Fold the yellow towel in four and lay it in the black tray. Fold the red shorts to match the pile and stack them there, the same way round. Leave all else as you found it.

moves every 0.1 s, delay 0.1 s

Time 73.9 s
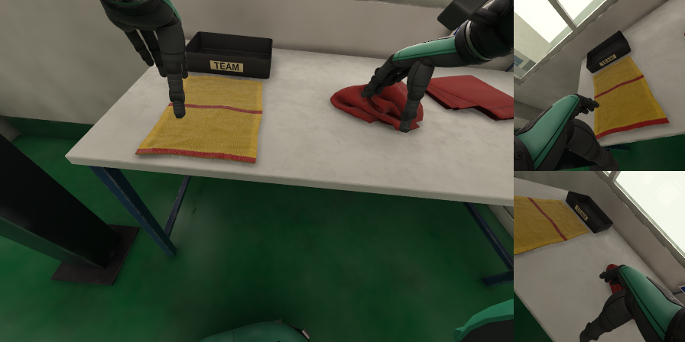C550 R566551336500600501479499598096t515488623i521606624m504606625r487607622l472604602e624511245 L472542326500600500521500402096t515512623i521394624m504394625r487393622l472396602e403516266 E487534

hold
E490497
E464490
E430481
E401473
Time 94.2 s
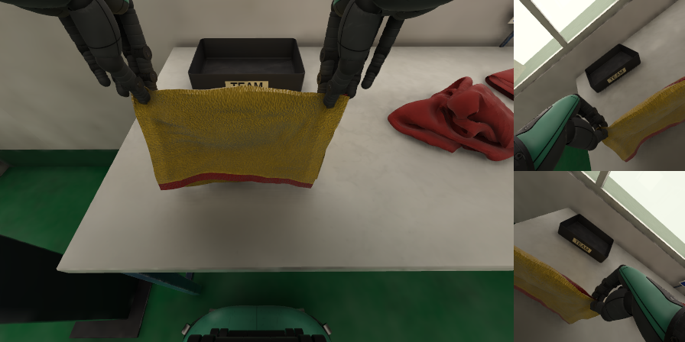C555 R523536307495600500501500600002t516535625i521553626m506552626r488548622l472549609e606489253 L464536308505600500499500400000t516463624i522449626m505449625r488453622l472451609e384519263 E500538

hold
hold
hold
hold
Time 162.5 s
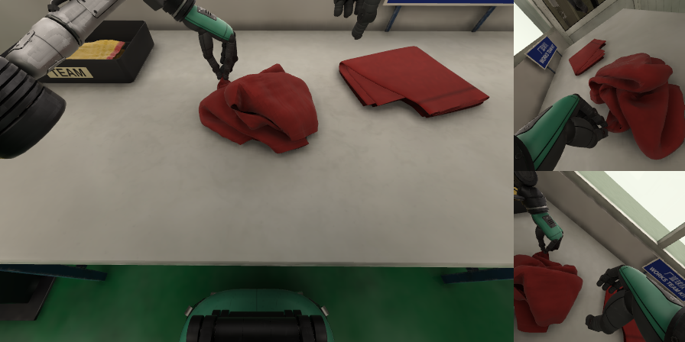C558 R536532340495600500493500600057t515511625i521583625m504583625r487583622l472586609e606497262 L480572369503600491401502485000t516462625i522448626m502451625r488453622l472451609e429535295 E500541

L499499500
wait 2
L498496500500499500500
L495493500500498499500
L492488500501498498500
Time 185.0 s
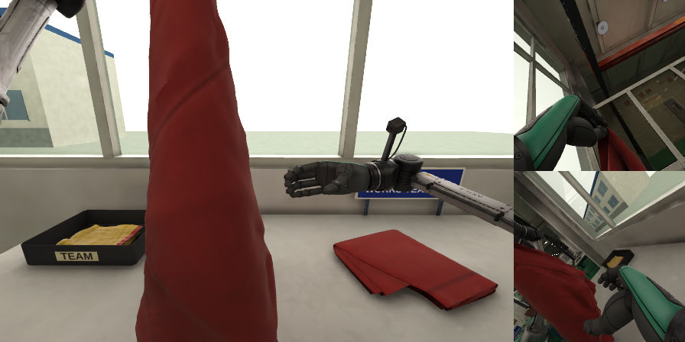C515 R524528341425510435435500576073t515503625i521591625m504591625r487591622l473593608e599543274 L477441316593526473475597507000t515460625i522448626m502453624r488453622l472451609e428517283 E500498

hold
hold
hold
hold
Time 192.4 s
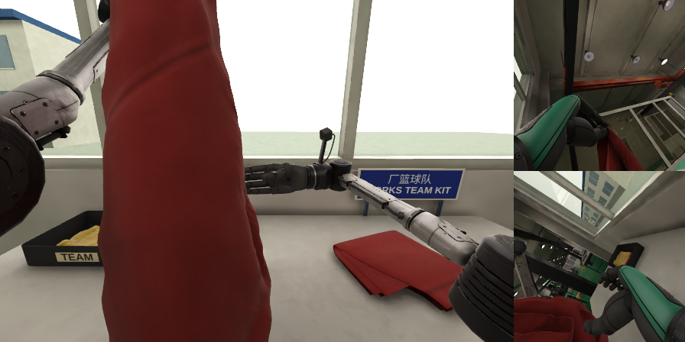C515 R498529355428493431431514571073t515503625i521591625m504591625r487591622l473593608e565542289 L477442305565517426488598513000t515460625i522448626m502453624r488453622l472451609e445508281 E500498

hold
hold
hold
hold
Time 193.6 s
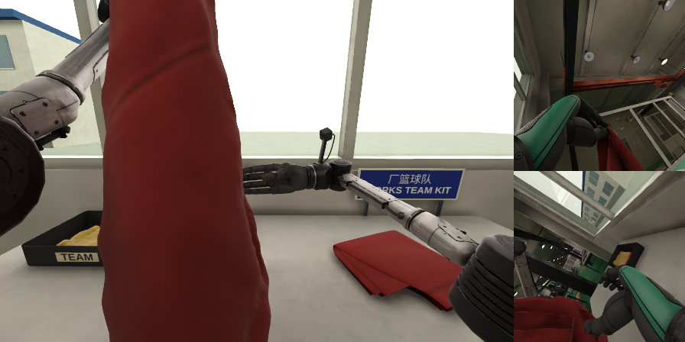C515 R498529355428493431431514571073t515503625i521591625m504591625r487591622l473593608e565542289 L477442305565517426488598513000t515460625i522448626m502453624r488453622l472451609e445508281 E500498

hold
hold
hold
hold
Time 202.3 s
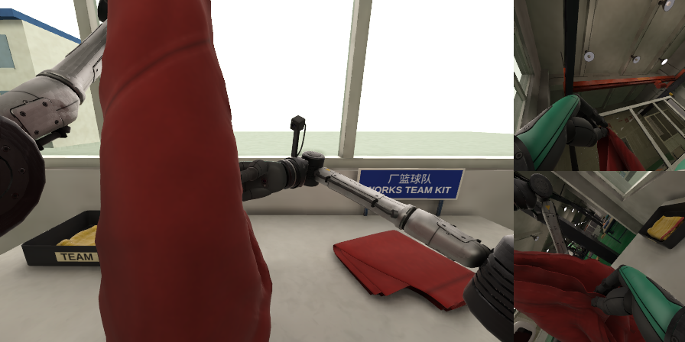C515 R488523324464495407407511535000t516542625i522554627m505551626r487547622l472549609e569542288 L477442305565517426488599513000t515460625i522448626m502453624r488453622l472451609e445508281 E500498

R506496501505503498500 L494499502500496501500e495490496
R507495501506504498500e510490497 L491498503500494502500e492498499
R509494502507505498500 L489498503500493502500e490506505
R510493503508506497500 L488499504500492503500e488508505
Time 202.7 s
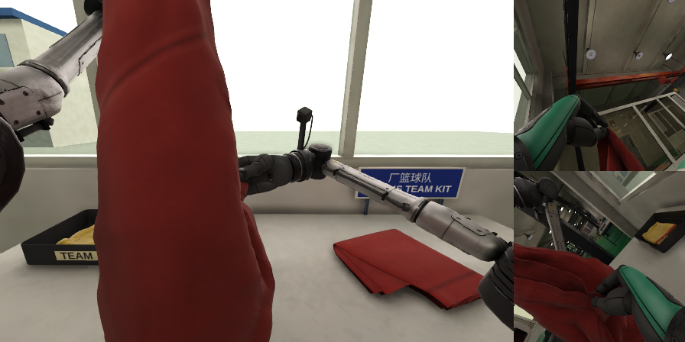C515 R491521324459502409409511541000t516542625i522554627m505551626r487547622l472549609e572540287 L475442307569519430486598512000t515460625i522448626m502453624r488453622l472451609e443506279 E500498

R510494503508506496500 L489501504500492503500
R510491503508506497500 L489499504500492503500
R510493502508506497500 L489500504500492503500
R510492502509507497500 L489499504500491502500
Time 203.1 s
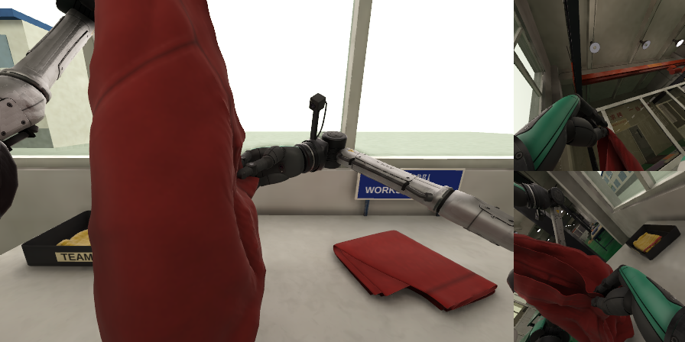C515 R494519326452514413413510549000t516542625i522554627m505551627r487547622l472549609e577536286 L470442309576522438480598510000t515460625i522448626m502453624r488453622l472451609e438510281 E500498

R510492503509507497500 L489499504500491502500
R510492502508506497500 L489500504500491503500
R509492502508506497500 L489500504500492503500
R509491502508506497500 L489501504500492503500
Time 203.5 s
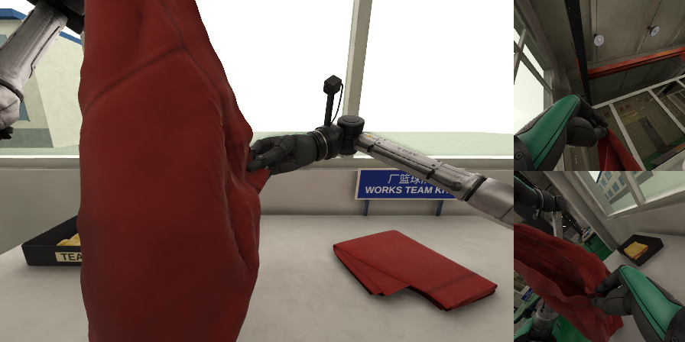C515 R498517328445526420419507558000t516542625i522554627m505551627r487548622l472549609e583532283 L466443311582525448475597507000t515460625i522448626m502453624r488453622l472451609e433511281 E500498

R509491502508506497500 L490501504500492503500
R510491502508507497500 L490501504500492503500
R509491502509507497500 L490501504500492502500
R509490501509506497500 L490502504500491502500
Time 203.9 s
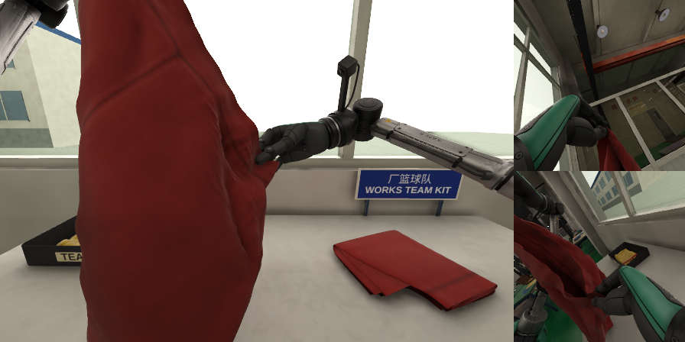C515 R502514329440537429425503566000t516542625i522554627m505551627r487547622l472549609e587529280 L462444313586528458471596504000t515460625i522448626m502453624r488453622l472451609e429512281 E500498

R508490501508506497500 L490502504500491503500
R508490502508506497500 L490502504500492503500
R508490501508506497500 L491501504500492503500
R508490501509506497500 L491502504500492503500
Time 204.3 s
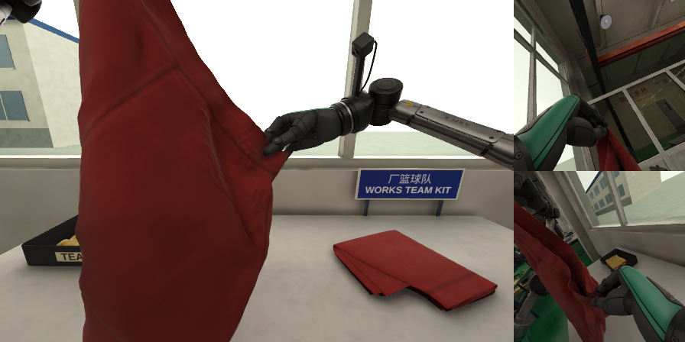C515 R505511330436548440431498572000t516542625i522554627m505551627r487548622l472549609e591526277 L458445316589531468467594501000t515460625i522448626m502453624r488453622l472451609e425514281 E500498

R508490501509507497500 L491502504500491503500
R508490501508507497500 L491503504500491502500
R507489501508506497500 L491503505500492502500
R507489502508506497500 L491503505500492503500
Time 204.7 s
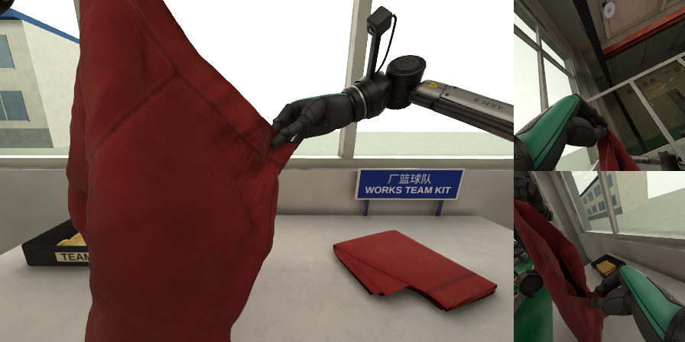C515 R508507331433557452438492578000t516542625i522554627m505551627r487548622l472549609e595523273 L455446318592535479464593496000t515460625i522448626m502453624r488453622l472451609e420516280 E500498

R507489501508506497500e507490490 L492503504501492503500
R507489501508507497500e508491489 L492503503501491503500
R507489500509507497500e507491491 L492504504500491503500
R506489501509506497500e506493491 L492504505500492503500
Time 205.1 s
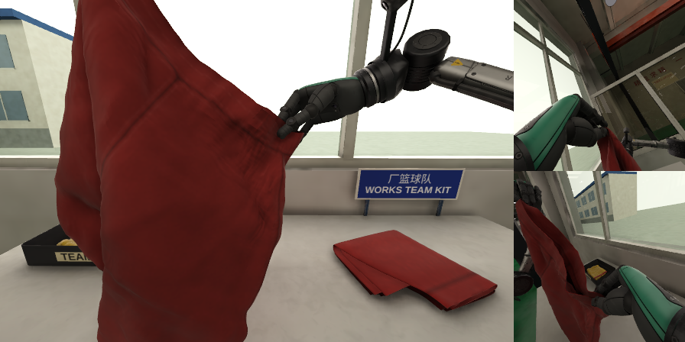C515 R511503333432565467445484582000t516542625i522554627m505551627r487548622l472549609e598518269 L451448321592539492460591492000t515460625i522448626m502453624r488453622l472451609e416518279 E500498

R506489501508506497500e505491491 L493504505500492503500
R506489501508506497500 L493503504500492503500
R506488500508506497500 L493503504500492503500
R506489500508506497500e504497495 L493504504500491502500e488506496
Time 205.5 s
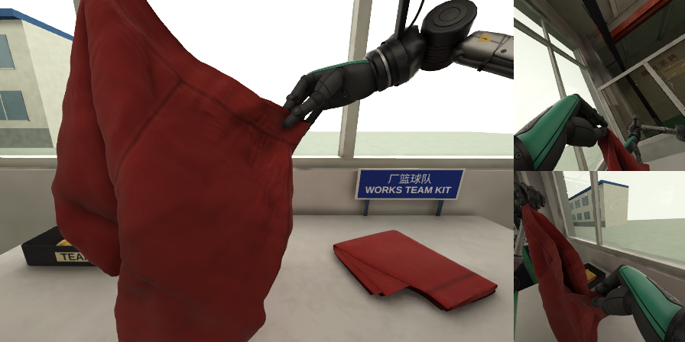C515 R513499334433571479450478584000t516542625i522554627m505551627r487548622l472549609e600516266 L449450323590543501458590488000t515460625i522448626m502453624r488453622l472451609e413519278 E500498

R506488501508507497500e504494492 L493505505500491502500
R505488501509507497500e504492491 L493505505500492503500
R504487500509506497500e504491490 L494504505500492503500
R505488500508506497500 L495504504500492503500
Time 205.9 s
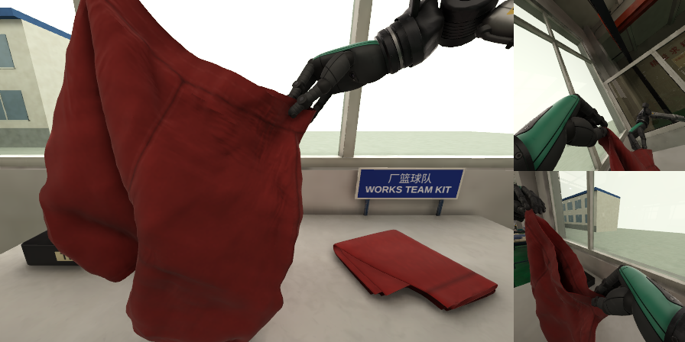C515 R515495335434575494457470585000t516542625i522555627m505551627r487548622l472549609e602513262 L446452326588546511456588482000t515460625i522448626m502453624r488453622l472451609e409521277 E500498

R505488500508507497500 L495505504500491503500
R504489501509507497500 L494506505500491503500
R503488500509506497500 L494505505500492502500
R503488500508506497500 L495505505500492502500
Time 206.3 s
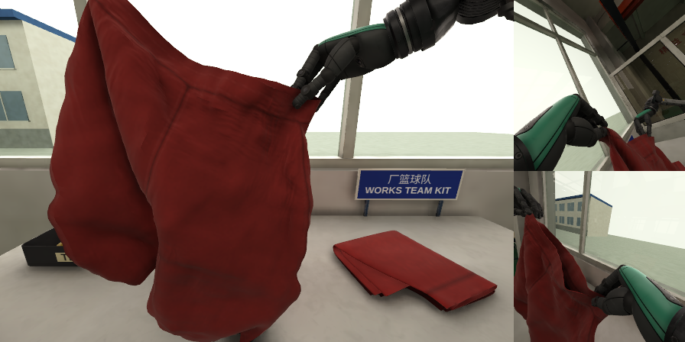C515 R517491336438578508463461585000t516542625i522555627m505551627r487548622l472549609e603511259 L444455329584549522455586477000t515459625i522448626m502453624r488453622l472451609e405524276 E500498

R503488500508506497500 L496505505500492503500
R504488501508507497500 L495505505500491503500
R504487500509507497500 L495505505500492503500
R503487500509506497500 L496506505500492503500
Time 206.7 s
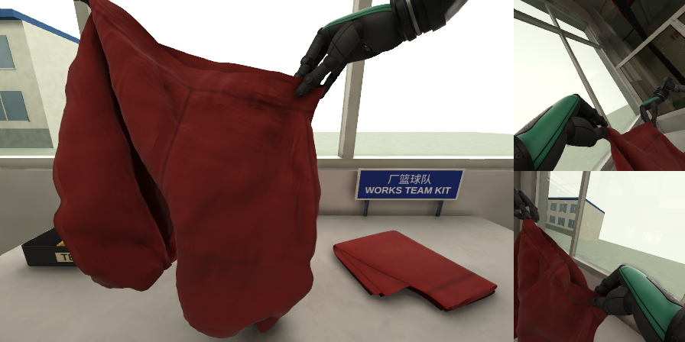C515 R519486337443579523469454583000t516542625i522555627m505551627r487547622l472549609e603508257 L442458332579552532455585472000t515459625i522448626m502453624r488453622l472451609e402526275 E500498

R502488500508506497500e499498499 L496506505500492503500
R502488501508506497500 L497506505500491503500
R501488501508506497500 L497506505501491503500
R501487500509507497500e499496498 L497505505501492503500
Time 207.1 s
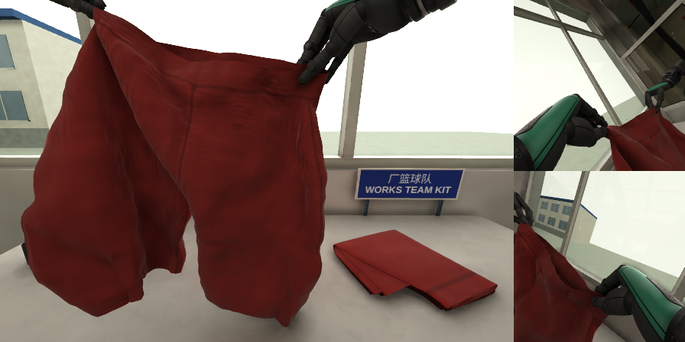C515 R520481338448578536474445580000t516542625i522555627m505551627r487547622l472549609e603507255 L440460334573556541455583466000t515459625i522448626m502453624r488453622l472451609e400528273 E500498

R501487499509507497500e499499501 L498506504500492503500
R501487500509506497500 L498506505500492502500
R501488501508506497500 L499507505500492502500
R500488501508506497500e497496499 L498506506500491503500
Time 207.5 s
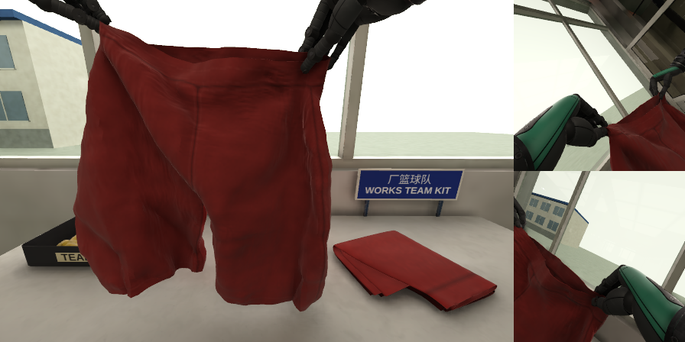C515 R520476339456574550478437575000t516542625i522555627m505551627r487547622l472549609e603506255 L439463337566558549457582462000t515459625i522448626m502453624r488453622l472451609e397531272 E500498

R500488500508507497500e497499502 L498506505500491503500
R500487499508506497500 L498506505500492503500
R500488500508506497500 L499506505500493502500
R500489500507505498500 L499505504500493502500
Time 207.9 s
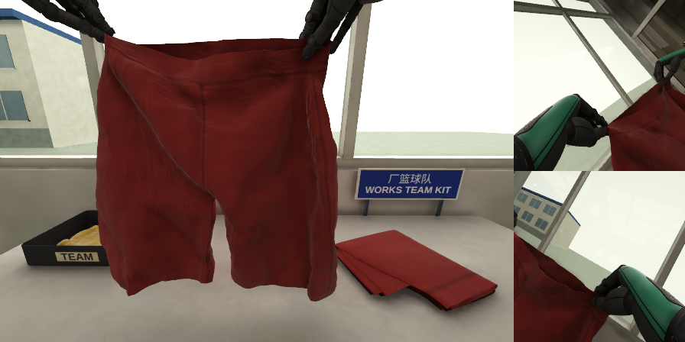C515 R521471339464570561482430569000t516542625i522555627m505551627r487547622l472549609e602504255 L438466340557560556458580456000t515459625i522448626m502453624r488453622l472451609e395532270 E500498

R500492500506504498500 L500504503500495502500
R500494500504503499500e498501503 L500502502500496502500
hold
hold
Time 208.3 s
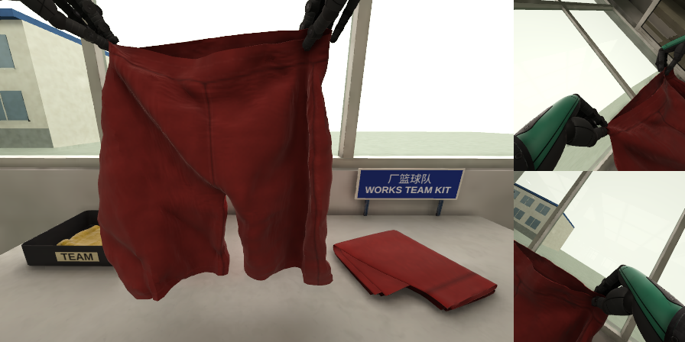C515 R521468340469566568484426565000t516542625i522555627m505551627r487547622l472549609e601503255 L438468342551562560459579453000t515459625i522448626m502453624r488453622l472451609e394533269 E500498

hold
hold
hold
hold
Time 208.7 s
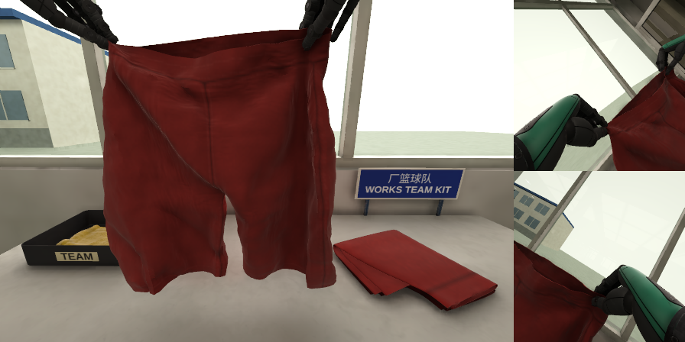C515 R521468340469566568484426565000t516542625i522555627m505551627r487547622l472549609e600503256 L438468341551562560459579453000t515459625i522448626m502453624r488453622l472451609e394533269 E500498

hold
hold
hold
hold
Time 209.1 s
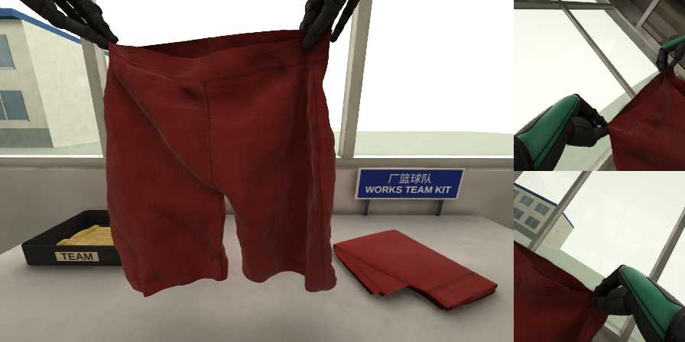C515 R521468340469566568484426565000t516542625i522555627m505551627r487547622l472549609e600503256 L438468341551562560459579453000t515459625i522448626m502453624r488453622l472451609e394533269 E500498

hold
hold
hold
hold
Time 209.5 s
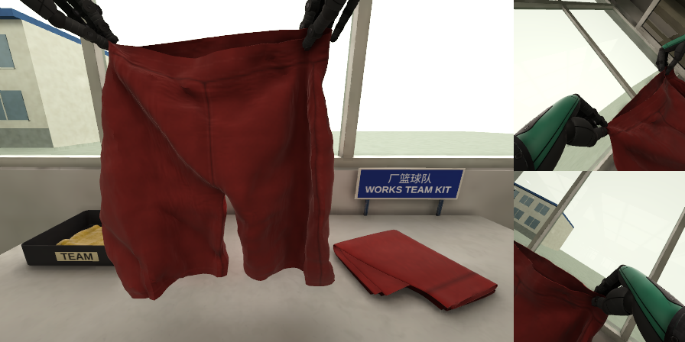C515 R521468340469566568484426565000t516542625i522555627m505551627r487547622l472549609e600503256 L438468341551562560459579453000t515459625i522448626m502453624r488453622l472451609e394533269 E500498

hold
hold
hold
hold
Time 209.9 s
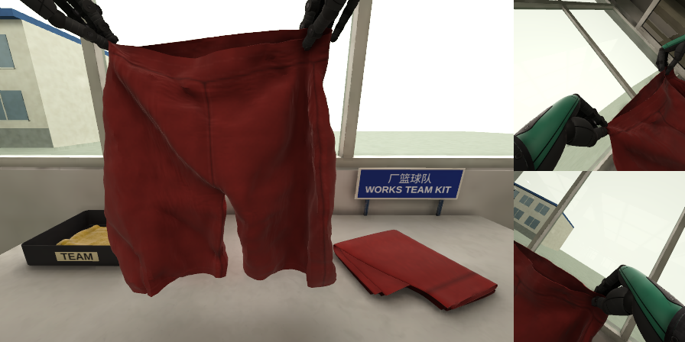C515 R521468340469566568484426565000t516542625i522555627m505551627r487547622l472549609e600503256 L438468341551562560459579453000t515459625i522448626m502453624r488453622l472451609e394533269 E500498

hold
hold
hold
hold
